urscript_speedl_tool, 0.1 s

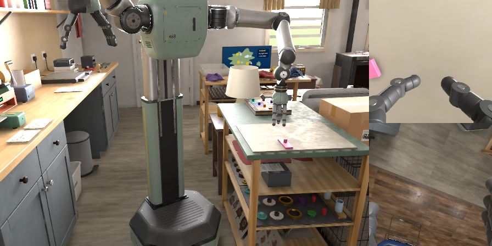R -298 71 975, 0 100 0, 86 0 50, 126, tips 0 -75 145, 23 74 147, 0 74 147, -23 74 147. L 464 504 1466, 0 100 0, 26 0 97, 25, tips 0 23 145, 23 -100 132, 0 -20 147, -23 -100 131. Base. Camera 1365, -1 33 94, 100 2 0

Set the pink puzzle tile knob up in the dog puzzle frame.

speedl(in_tool([0.000, 0.000, 0.000, 0.00, 0.00, 0.00]), a=5) # right
rq_move(0) # right
set_thumb([0.000, 0.000, 0.000]) # right
set_index([0.000, 0.000, 0.000]) # right
set_middle([0.000, 0.000, 0.000]) # right
set_ring([0.000, 0.000, 0.000]) # right
speedl(in_tool([-0.059, -0.297, 0.013, -0.02, 0.02, -0.04]), a=5) # left
rq_move(204) # left
set_thumb([0.000, 0.000, 0.000]) # left
set_index([0.000, 0.000, 0.000]) # left
set_middle([0.000, 0.000, 0.000]) # left
set_ring([0.000, 0.000, 0.000]) # left
set_base([0.000, 0.000, 0.00])
